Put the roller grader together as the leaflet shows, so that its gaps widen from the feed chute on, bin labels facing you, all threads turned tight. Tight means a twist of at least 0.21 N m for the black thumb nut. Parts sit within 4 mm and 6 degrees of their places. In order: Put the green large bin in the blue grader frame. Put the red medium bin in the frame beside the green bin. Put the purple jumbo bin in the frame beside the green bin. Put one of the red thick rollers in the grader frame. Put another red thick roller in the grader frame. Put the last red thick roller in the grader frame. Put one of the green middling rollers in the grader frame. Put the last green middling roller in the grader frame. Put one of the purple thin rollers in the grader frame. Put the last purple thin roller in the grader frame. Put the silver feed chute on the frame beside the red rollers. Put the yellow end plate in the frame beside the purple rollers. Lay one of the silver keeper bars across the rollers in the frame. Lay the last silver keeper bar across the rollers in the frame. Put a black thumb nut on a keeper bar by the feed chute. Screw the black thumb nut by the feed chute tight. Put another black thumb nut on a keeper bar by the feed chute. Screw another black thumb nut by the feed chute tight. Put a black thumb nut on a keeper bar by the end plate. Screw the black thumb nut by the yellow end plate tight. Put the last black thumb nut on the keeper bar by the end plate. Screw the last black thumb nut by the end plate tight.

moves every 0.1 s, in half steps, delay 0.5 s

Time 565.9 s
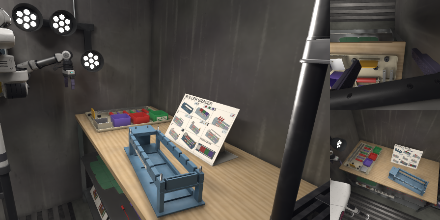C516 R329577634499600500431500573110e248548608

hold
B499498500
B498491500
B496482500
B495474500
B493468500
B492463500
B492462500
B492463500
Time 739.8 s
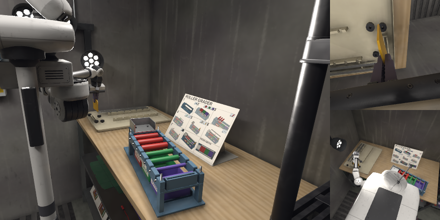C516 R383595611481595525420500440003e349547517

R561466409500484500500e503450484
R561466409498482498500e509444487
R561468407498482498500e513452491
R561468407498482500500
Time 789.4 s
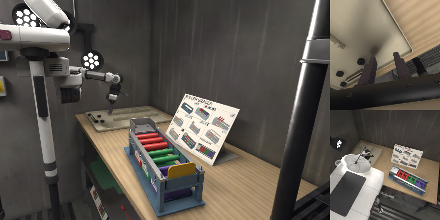C516 R408610597477597496513499401037e331543595

hold
hold
hold
hold
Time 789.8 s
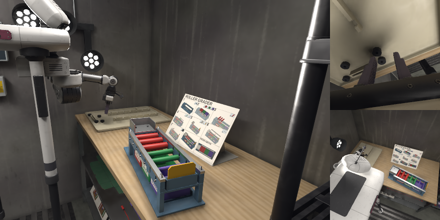C516 R395617616476597493525499403037e325547592

hold
R496520498
R490540495500502500500
R487548493
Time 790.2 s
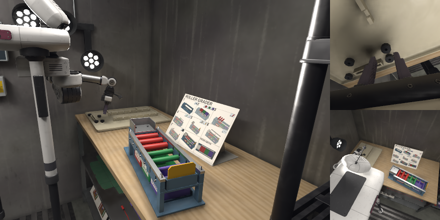C516 R394618619475597494527500404037e324547592

R488544495498502498500
R490538495
R492534497e492526497
R492532497
R492528499
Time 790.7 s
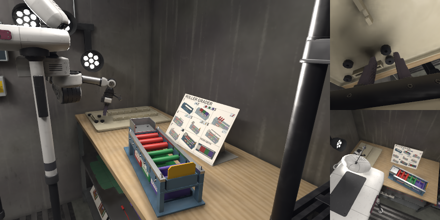C516 R392623618475597494526500403037e323550591

R496518500
hold
R500500500
R500500500502500500463
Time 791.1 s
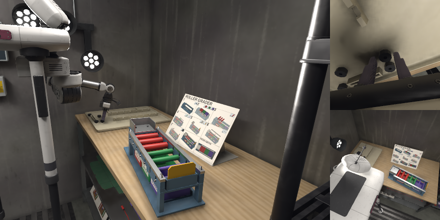C516 R390631617476597493525499403037e322555591

hold
hold
hold
hold
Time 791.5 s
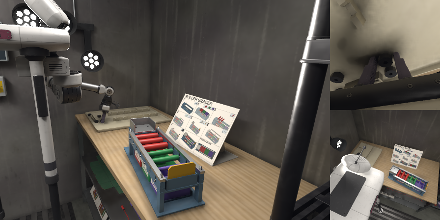C516 R390634617476597493525499403037e321556590

hold
hold
hold
R500462500
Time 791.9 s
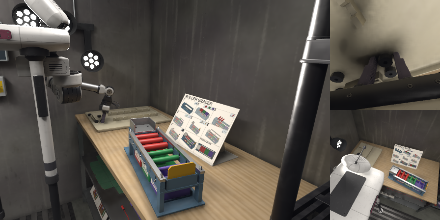C516 R390634617476597494525500403030e321556590

R502424496
R517412488
R536426475
R564446460498498502500
R583462447498496500500
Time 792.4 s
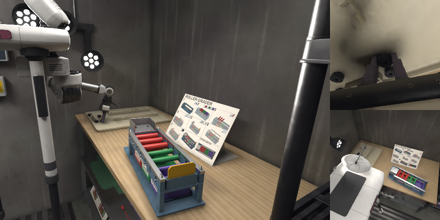C516 R390631617476597494525500403029e321554590

R594472442
R596474440500498500500
R596474440500496500500e583494542
R596474440
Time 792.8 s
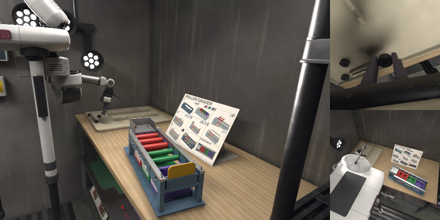C516 R397616612476597494526500403029e325546592

R594474440498496498500
R594472440
R594472440498496500500
R596474440
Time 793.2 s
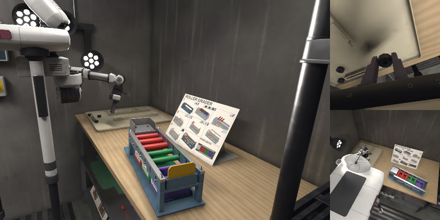C516 R417610600476597494528501404029e341543601

R596474440500498500500
R594472440500498498500
R594472440500496498500
R594474440
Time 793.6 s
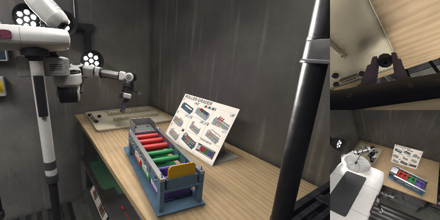C516 R436604587476597492531500405029e361540606

R594474440498496500500
R594474440
R594474440500496500500
R594474440
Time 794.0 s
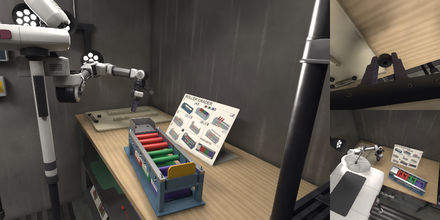C516 R456598575476597492533500405029e384536607

R594472440500498498500e596498457
R587474446498498498500
R555484465
R521496488500498500500
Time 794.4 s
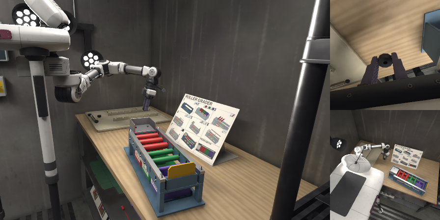C516 R476593562476597491535500406029e406534601

hold
R498500502
hold
hold
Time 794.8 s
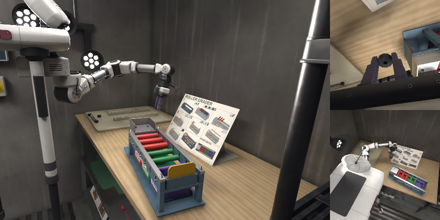C516 R493588552476597491536500407029e423534592

B499499500
B496493500
R500500500 B491485501
B486476501
B482470501
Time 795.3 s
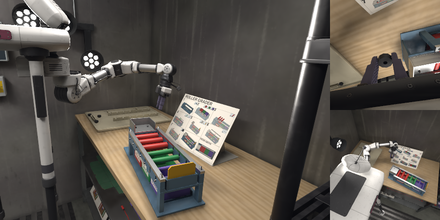C516 R493588552477597491537500407029e424534592

B480465501
B478462501
B477460501
B477460501
